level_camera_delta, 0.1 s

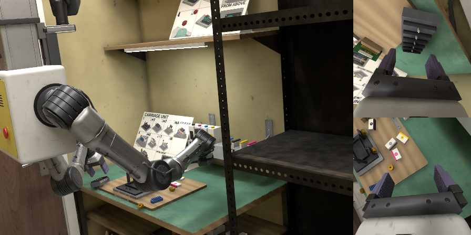R 29 536 1667, -21 70 68, 96 0 29, 94. L -446 609 1909, 29 92 25, -93 21 30, 70. Base. Camera 678, -2 20 98, 99 10 0

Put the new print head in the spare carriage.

R523507504500501499500 L500503500500500500500
